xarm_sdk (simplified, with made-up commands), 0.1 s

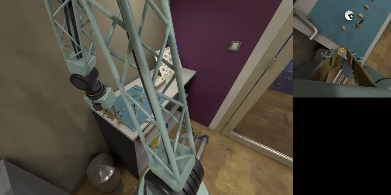R 475 -118 65, -1 -24 -97, -91 -41 12, 41. Head -53 39. Camera 31 142 618, 46 -62 -63, -80 -60 0
arm.set_servo_cartesian([474.8, -117.7, 65.2, 173.2, -12.4, -64.4])
arm.set_gripper_position(196)
head.move(-53.3, 39.3)

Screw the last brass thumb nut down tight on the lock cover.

arm.set_servo_cartesian([474.3, -119.8, 56.9, 172.5, -12.3, -61.5])
head.move(-53.1, 39.2)
